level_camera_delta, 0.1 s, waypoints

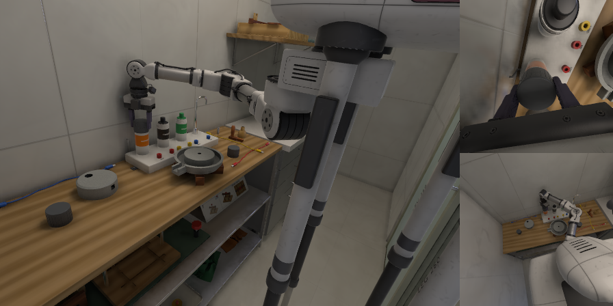R -338 357 956, 0 100 0, 99 0 -12, 59. Base. Camera 1325, 4 43 90, 100 -10 0

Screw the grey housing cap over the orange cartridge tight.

R500500501500505500514 B500500500
